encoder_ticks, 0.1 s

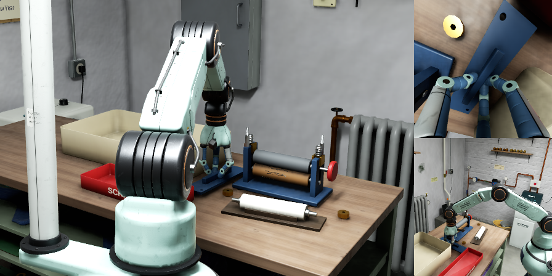R joints -14 54 67 -1 56 -64, 614 155 32, -2 0 -100, 21 98 0, 6, tips 0 -19 146, 4 5 145, -5 5 144. Torso joints 320. Base. Camera -835 -469 638, 87 39 -30, 41 -91 0
1891,2667,2807,2041,2683,1321,6,0,-19,146,4,5,145,-5,5,144,320,0,0,2048

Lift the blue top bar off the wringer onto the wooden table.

1891,2675,2812,2040,2668,1323,47,0,18,119,-33,-20,98,32,-19,100,320,0,0,2048
